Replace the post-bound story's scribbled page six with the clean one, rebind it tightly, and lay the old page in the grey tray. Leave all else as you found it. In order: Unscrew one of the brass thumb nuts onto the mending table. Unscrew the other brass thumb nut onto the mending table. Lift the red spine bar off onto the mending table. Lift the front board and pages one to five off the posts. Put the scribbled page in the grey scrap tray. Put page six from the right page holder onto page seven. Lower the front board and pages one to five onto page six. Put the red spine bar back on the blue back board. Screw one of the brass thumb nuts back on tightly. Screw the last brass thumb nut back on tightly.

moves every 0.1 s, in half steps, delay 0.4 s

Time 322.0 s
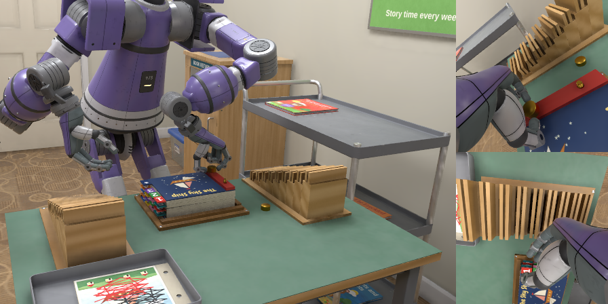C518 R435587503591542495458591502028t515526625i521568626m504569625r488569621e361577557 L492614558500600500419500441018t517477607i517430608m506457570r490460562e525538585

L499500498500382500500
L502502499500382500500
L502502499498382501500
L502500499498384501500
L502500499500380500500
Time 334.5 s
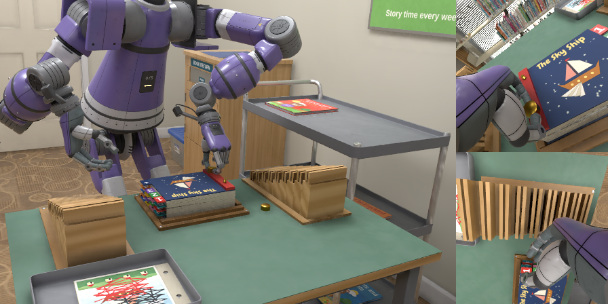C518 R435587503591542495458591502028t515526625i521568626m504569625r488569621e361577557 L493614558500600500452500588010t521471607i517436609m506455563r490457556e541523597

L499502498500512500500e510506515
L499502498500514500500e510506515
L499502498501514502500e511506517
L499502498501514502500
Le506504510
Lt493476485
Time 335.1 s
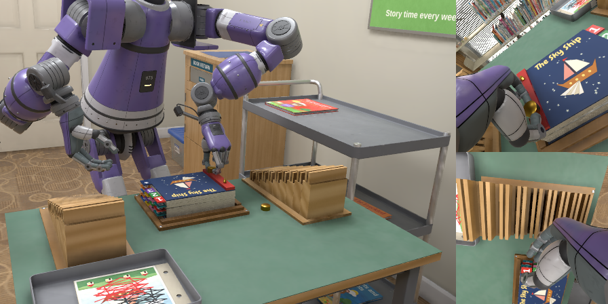C518 R435587503591542495458591502028t515526625i521568626m504569625r488569621e361577558 L493614558501600500457501590010t522471607i517436609m506455563r490457556e542524599

hold
hold
Lt497487494i503515492
Lt501500500i500501500e503508507
Lt500501500i500499500
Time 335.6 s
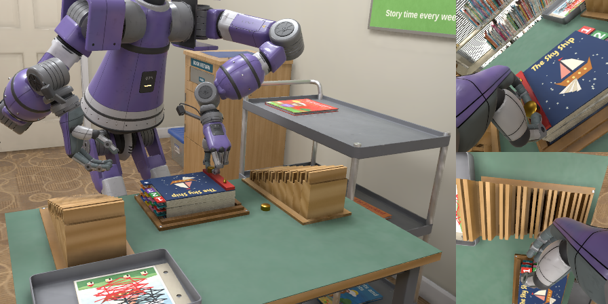C518 R435587503591542495458591502028t515526625i521568626m504569625r488569621e361577557 L493614557500600500463500593010t522471607i517436609m506455563r490457556e544525602

L497502499500502500500t500502500i500498500
Lt499502500i500498500
Lt499503500i500497500
Lt497507500i499493499m500501504r500502504
Lt496504500i499495499m500500506r500501505
Lt496502499m500500506r500501506
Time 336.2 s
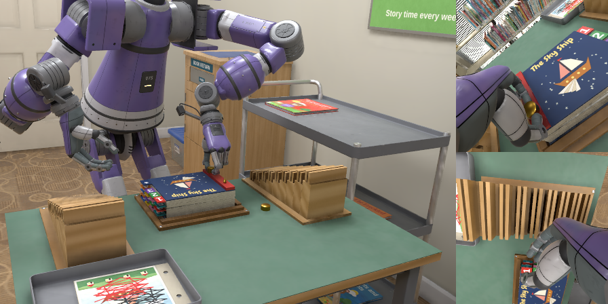C518 R435587503591542495458591502028t515526625i521568626m504569625r488569621e361577557 L493614557500600500464500593013t523473607i517434609m506455563r490457556e545526603

Lt497500499m500500506r500501506
Lm500501505r500501505e503506507
Lt499500500e505512513
L500492500m500500502
L500482500
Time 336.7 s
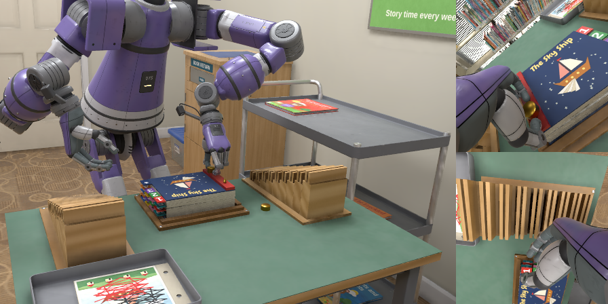C518 R435587503591542495458591502028t515526625i521568626m504569625r488569621e361577557 L493614557500600500465500594021t518478607i517428608m506456569r490458561e544526603

L509470494
L525462488500496500500
L550466475500492500500
L576482463500488500500e523480540
L593494454500486500500e523498547
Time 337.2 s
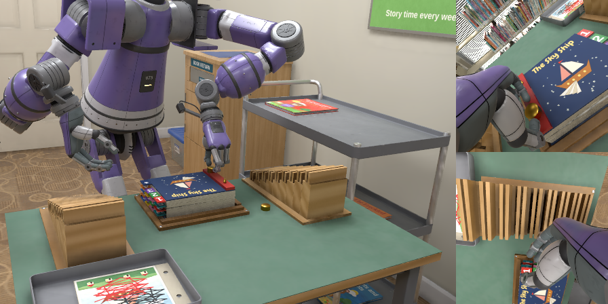C518 R435587503591542495458591502028t515526625i521568626m504569625r488569621e361577558 L493612557500600500464500593021t517478606i517428608m506456574r490459565e545526605

L598498454500486500500
L597498452498486501500
L598502450498486501500
L581528461500488500500
L550566475
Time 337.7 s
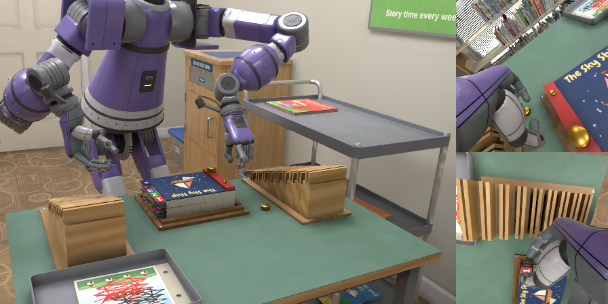C518 R435587503591542495458591502028t515526625i521568626m504569625r488569621e361577558 L508606550500600500457500590021t517478606i517428608m506456574r490459565e550520613

L522586489499498498500
L506578498e487552484
L499552503
L498524501
hold
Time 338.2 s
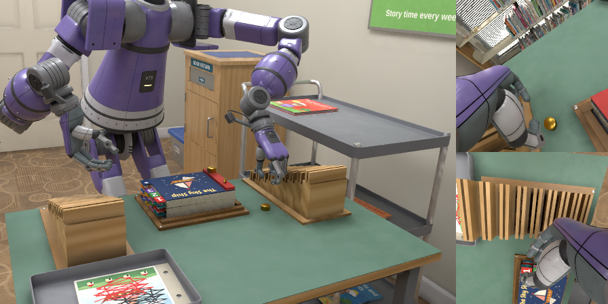C518 R435587503591542495458591502028t515526625i521568626m504569625r488569621e361577558 L530613539499600501448499585021t517478606i517428608m506456574r490459565e550522614

hold
hold
L499510503
L497520503
L497526503
L497528503
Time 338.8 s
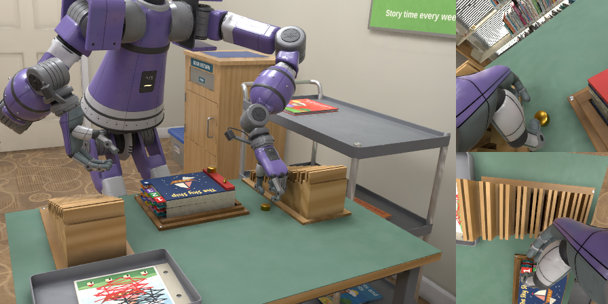C518 R435587503591542495458591502028t515526625i521568626m504569625r488569621e361577557 L531624538500600500448500585021t517478606i517428608m506456574r490459565e548530612

L499526503
L498522501
L500514500
L500512500
hold
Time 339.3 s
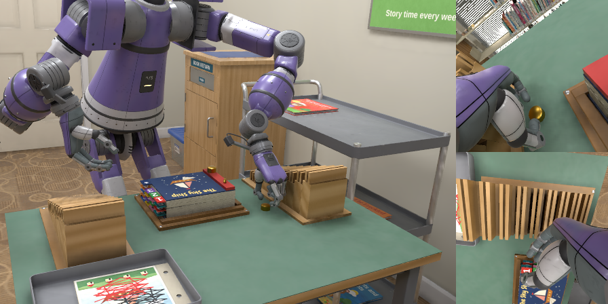C518 R435587503591542495458591502028t515526625i521568626m504569625r488569621e361577557 L531629539500600500448500585021t517478606i517428608m506456574r490459565e548534612

hold
hold
Lt500495500i501505500
hold
Li501505500
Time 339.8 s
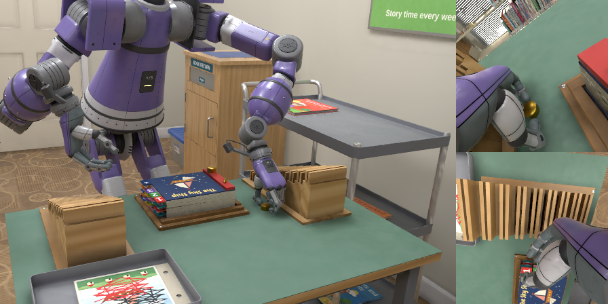C518 R435587503591542495458591502028t515526625i521568626m504569625r488569621e361577557 L530633539500600500448500585021t517478606i517428608m506456574r490459565e547537612

Lt500498500i500505500
Li500505500
Lt500498500i500501500
Lt500500499i500502499
Lt500496498i501505497m500500497r500500498
Lt501494497i502508496r500500497
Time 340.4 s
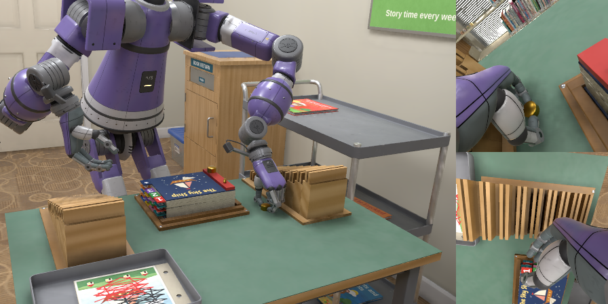C518 R435587503591542495458591502028t515526625i521568626m504569625r488569621e361577557 L530633539500600500448500585012t517473607i517435608m506456574r490459565e547537612

Lm500500497
L500500500t501493498i501508497m500500497r500500497
Lm500500497r500500497
Lt500493497i501509497m500500497
Lm500500497r500500497
hold
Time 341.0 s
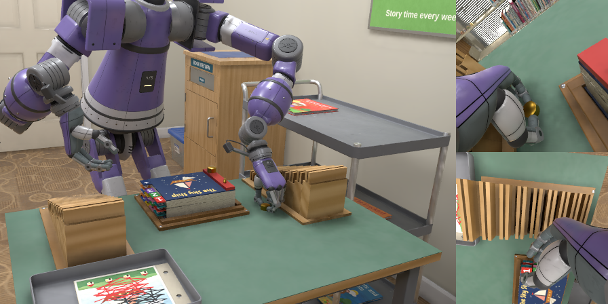C518 R435587503591542495458591502028t515526625i521568626m504569625r488569621e361577557 L530633539500600500448500585011t518472606i518436608m506456571r490459563e547537612

L500498500m500500497r500499497
L500492500
L500486500
L500482500m500499498r500499499
L500476500500492500500
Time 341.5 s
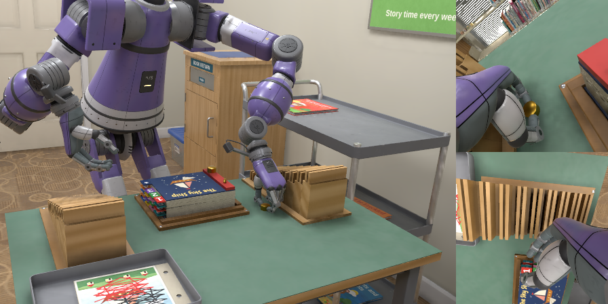C518 R435587503591542495458591502028t515526625i521568626m504569625r488569621e361577557 L530633539500600500448500585010t518472607i518436608m506456566r490459559e547537612

L500466500500478500500
L500458500500458500500
L500458500500438500500e490492474
L498458501500418500500
L497458499500402500500
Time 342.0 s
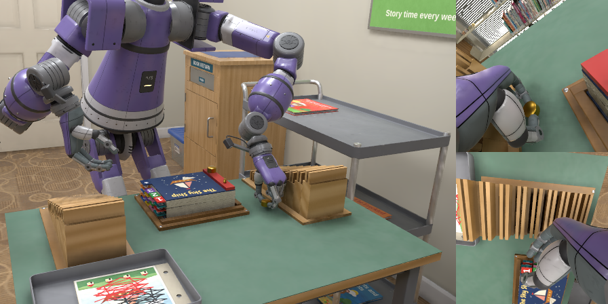C518 R435587503591542495458591502028t515526625i521568626m504569625r488569621e361577557 L530630539500600500447500585011t518472607i518436608m506456564r490458556e547535612

L496458500500392500500
L494458500502386499500
L490458502502384499500
L486462502502386499500e450508445
L477466501501386502500e449484438
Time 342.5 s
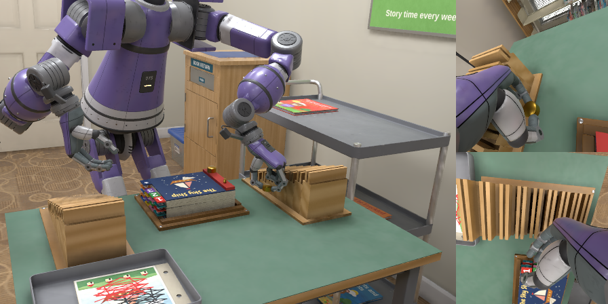C518 R435587503591542495458591502028t515526625i521568626m504569625r488569621e361577557 L531618539500600499407500536011t518472607i518436608m506455563r490457556e544534605

L469470497500386500500e449464438
L464476497500388500500e453472448
L459482495500384500500e456486461
L457492496500386500500e470506480
L457498496500386500500e488518496
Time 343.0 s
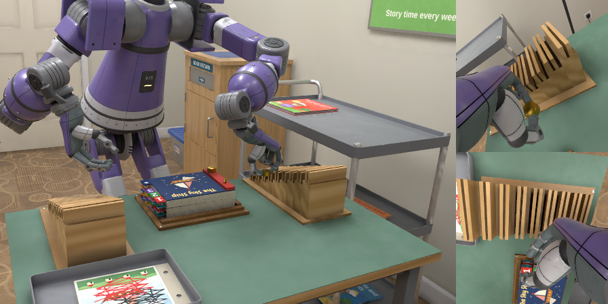C518 R435587503591542495458591502028t515526625i521568626m504569625r488569621e361577557 L527607540499600500422499437011t518472607i518436608m506455563r490457556e532536590

L458500497501388502500
L458500497500388500500
L458502497500386500500
L458500497498386501500
L462502498498392501500
